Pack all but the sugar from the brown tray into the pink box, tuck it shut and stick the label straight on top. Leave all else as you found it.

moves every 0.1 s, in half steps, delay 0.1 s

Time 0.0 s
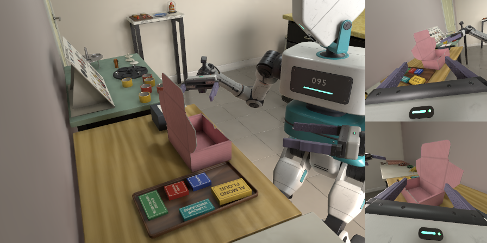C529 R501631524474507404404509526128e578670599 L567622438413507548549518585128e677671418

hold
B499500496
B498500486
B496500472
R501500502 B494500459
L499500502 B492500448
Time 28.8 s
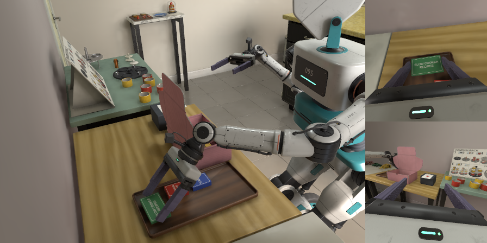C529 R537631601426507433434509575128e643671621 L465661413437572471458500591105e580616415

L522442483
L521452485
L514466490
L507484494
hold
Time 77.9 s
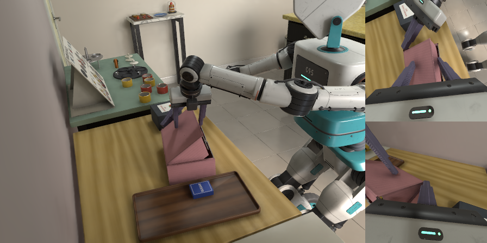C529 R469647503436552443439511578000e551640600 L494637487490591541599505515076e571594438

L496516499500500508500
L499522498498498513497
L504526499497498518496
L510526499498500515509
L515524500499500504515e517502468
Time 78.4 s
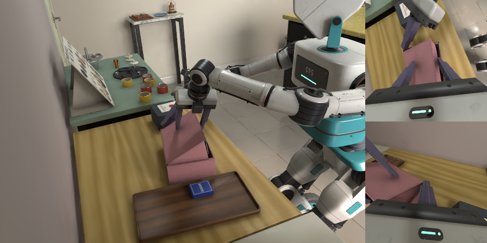C529 R469647503436552443439511578000e551640600 L495640487478589539597517515077e574596428

L520522502502500491500e504500493
L521520502503500482500
L515520502502500485500
L511522503
L509522502
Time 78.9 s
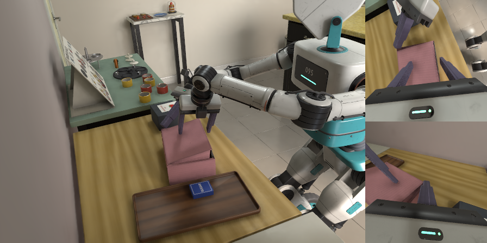C529 R469647503437552442439511578000e551640600 L499645487484590540598511515092e575598425

L504522501
L502518499
L502514499
hold
hold
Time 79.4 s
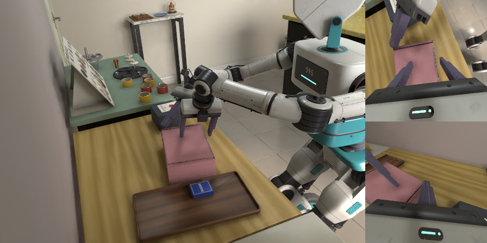C529 R469647503437552442439511578000e551640600 L500649488484590540598511514092e575600424

hold
R501516504 L503506503501498498500
R502512506503496497500 L505506509501496498500
R504512513503494497500 L510506518499494498500
R506512519503492497500 L512504526499492498500
R507512523503490497500 L512504532499490498500
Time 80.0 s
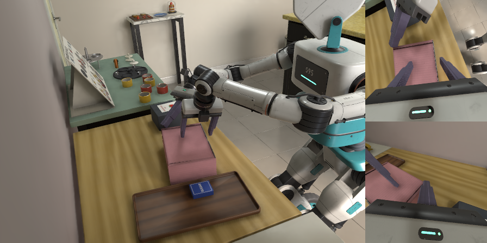C529 R470646504438552441437512577000e551640601 L501649489483590540598511517092e576599424

R508514525503488497500 L513504536499488498500
R508514525501488498500 L516504539501488498500
R508514527504488499500 L517504541501488498500
R508514527504486499500 L514504540501488498500
R508512525503488497500 L513504538502488499500
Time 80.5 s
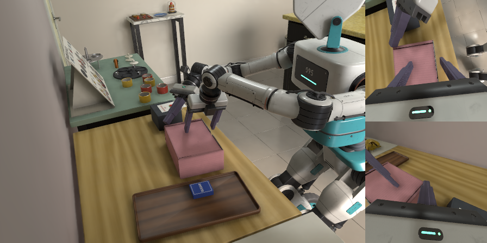C529 R472646509445552435429512569000e553639608 L504649498479590537595511528092e575598425

R506512521503490497500 L514504533500490500500
R506512519504492499500 L513504529501492498500
R505512515502494499500 L509504522501494498500
R503510511504496499500 L505502515
R501502510 L503494510502498499500
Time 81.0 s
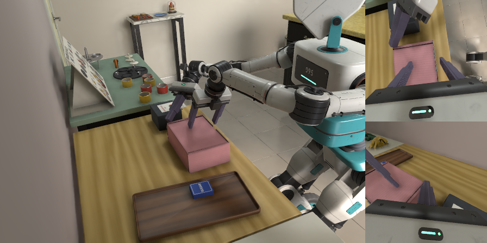C529 R474646514452552430423512562000e555638612 L507649506475590535592511537092e574596428

R501494510504498501537 L501480504504496499500
R501482516504494507500 L500454500506494498500
R505472524507490515500 L498434494506492500508
R512478532509488524500 L497430476507492502500
R517488535511484530500 L496438451504494501500
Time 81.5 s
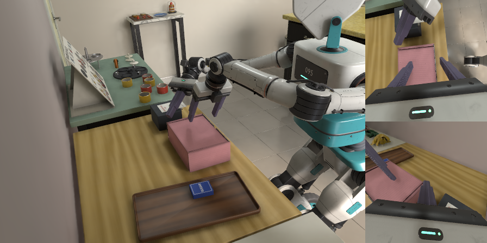C529 R475643518452552429419505559000e556636615 L507640507474589537590509542092e575592428

R517492537511482530500 L494462425504494501500
R517494537511482530500 L494486404506492500500
R517494535514482531500 L494498395506492500500
R517494537514482531500 L493500393504494501500
R517494537511482530500 L495502393504494501500
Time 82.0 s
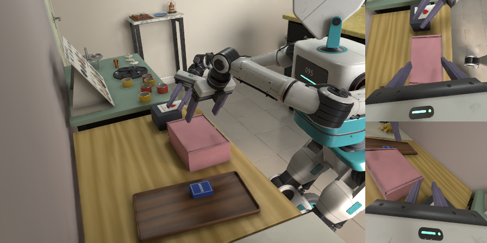C529 R479640528449546427414474544037e564636626 L506631485470587540587507549100e584592414

R517494537511482530500 L495502393506492500500e542512452
R517494537512482532500 L493502393506492500500
R519494536512482532500 L493502393504492501500
R517496537513482529500 L493502393504492501500
R517498537514482531500 L493502393504492501500
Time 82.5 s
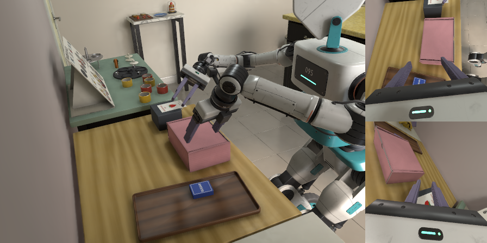C529 R484639539449539423421445525037e574635636 L504631455467584543583505555100e594596402

R519500536512482532500 L493502393504492501500
R519500536512482532500 L494504395504492501500
R519502536514480531500 L494512397504492501500
R517504537514480531500 L495526406504492501500
R517506537512482532500 L496548430504494499500
